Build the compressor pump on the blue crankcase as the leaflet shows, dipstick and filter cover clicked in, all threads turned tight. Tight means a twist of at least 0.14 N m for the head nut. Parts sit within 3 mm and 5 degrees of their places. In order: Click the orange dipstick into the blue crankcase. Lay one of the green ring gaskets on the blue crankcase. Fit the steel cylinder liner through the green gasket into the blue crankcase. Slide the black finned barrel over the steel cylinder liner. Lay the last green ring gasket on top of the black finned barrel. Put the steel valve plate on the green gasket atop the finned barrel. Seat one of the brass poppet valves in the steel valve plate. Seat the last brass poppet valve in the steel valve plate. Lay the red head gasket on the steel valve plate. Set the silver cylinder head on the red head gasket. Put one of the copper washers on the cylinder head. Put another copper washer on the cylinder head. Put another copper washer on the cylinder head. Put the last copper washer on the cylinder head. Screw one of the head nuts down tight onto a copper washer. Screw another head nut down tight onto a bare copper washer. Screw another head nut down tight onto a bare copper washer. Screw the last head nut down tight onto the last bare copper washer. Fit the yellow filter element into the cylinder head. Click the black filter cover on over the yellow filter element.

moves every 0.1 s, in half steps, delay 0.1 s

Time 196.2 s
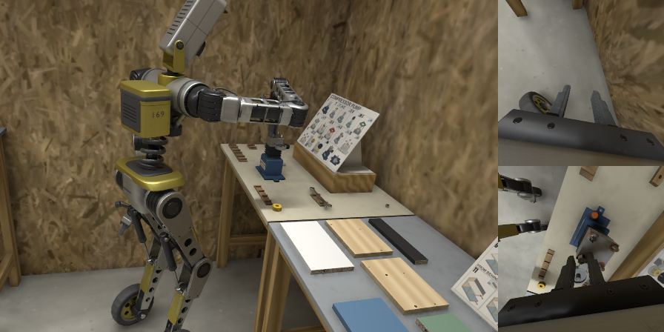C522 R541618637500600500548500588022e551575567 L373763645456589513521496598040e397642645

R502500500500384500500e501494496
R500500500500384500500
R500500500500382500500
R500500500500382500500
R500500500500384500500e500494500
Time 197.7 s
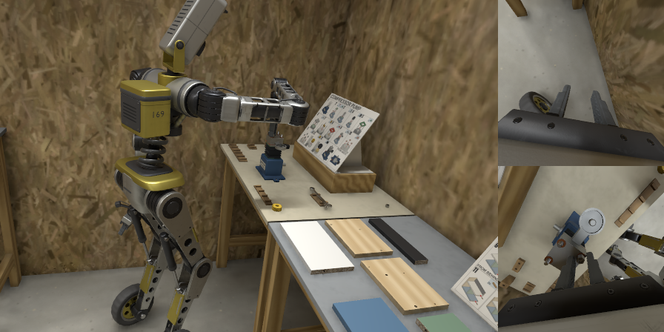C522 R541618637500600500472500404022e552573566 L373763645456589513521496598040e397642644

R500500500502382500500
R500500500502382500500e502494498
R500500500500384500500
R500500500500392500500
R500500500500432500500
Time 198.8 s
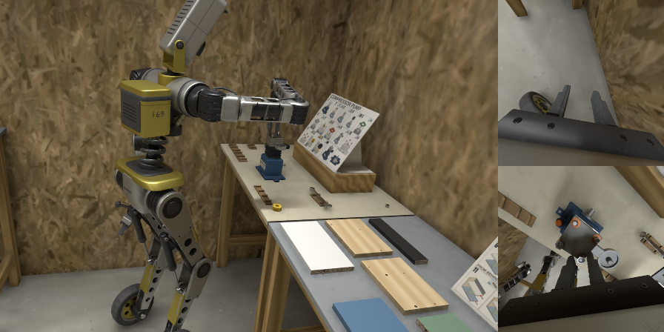C522 R541618637500600500591500458022e552573566 L373763645456589513521496598040e397642644

R500500500500600500500e500498500
R500500500500616500500
R500500500500618500500
R500500500500618500500
R500500500500616500500e500498500
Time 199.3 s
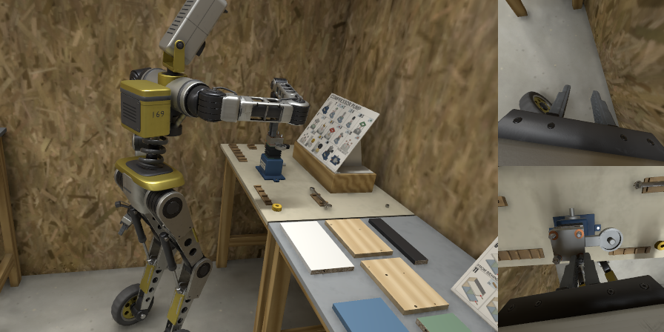C522 R541618637500600500531500405012e552573566 L373763645456589513521496598040e397642644

R500500498498616500500
R500500498498616500500
R500500498500616500500
R500500498500616500500e500500502
R500500498498618500500
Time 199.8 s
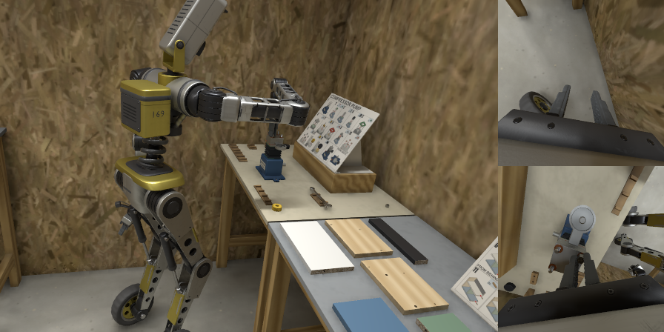C522 R541618637500600501428501430012e552574566 L373763645456589513521496598040e397642644

R500500498498618500500
R500500498500616500500e500498500
R499500496500616502500
R499500496500616502500
R497500496500616500500
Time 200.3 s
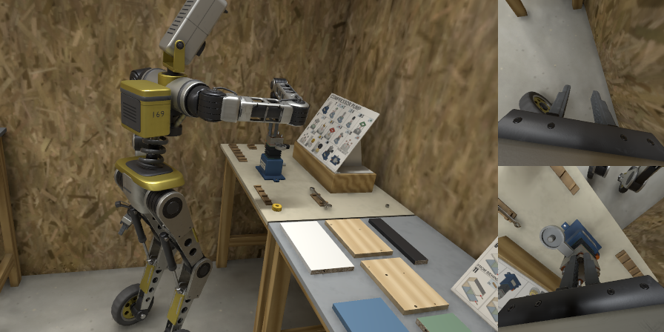C522 R541618637500600500406500534012e552574566 L373763645456589513521496598040e397642644

R498500498500618500500e500500500
R498500498500618502500
R498500498500616502500
R498500498500616502500
R498500498500616502500e500500500
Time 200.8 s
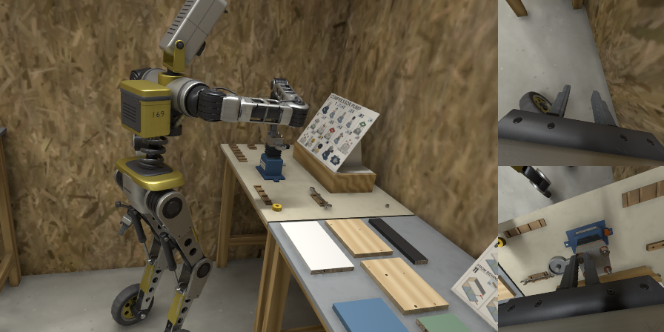C522 R541618637501600500490500600012e551575567 L373763644456589513521496598040e397642644

R498500498500616502500
R498500498500616502500
R498500498500608500500
R498500500500568500500
hold
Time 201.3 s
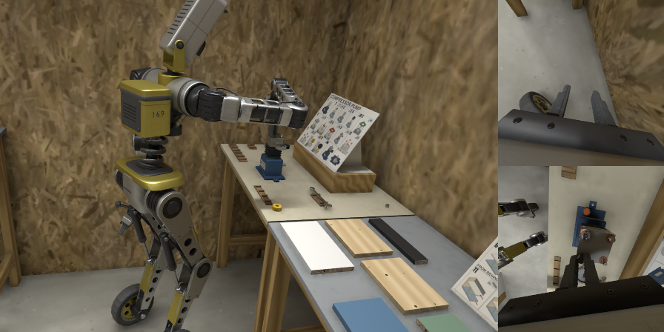C522 R541618637500600500584500555012e551576567 L373763645456589513521496598040e397642644

hold
hold
R498500500500450500510e502492498
R498500500500400500500
R500500500500384500500
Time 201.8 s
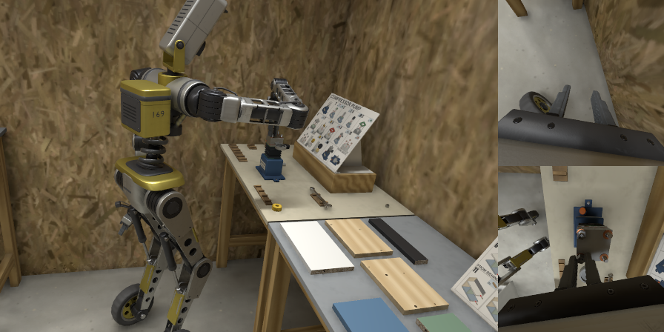C522 R541618637500600500581500559022e551576567 L373763644456589513521496598040e397642644

R502500500500384500500
R502500500500384500500e502492498
R500500500500384500500
R500500500500384500500
R500500500500384500500
